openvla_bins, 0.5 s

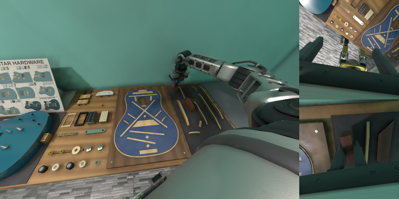R 181 -100 699, -1 60 80, 96 -22 18, 19. L -351 -146 133, 0 69 72, 86 -37 35, 110. Base. Head -31 46. Camera 492, 0 -69 -72

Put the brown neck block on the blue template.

84 128 108 127 84 75 0 128 128 128 128 128 128 255 128 128 128 128 128
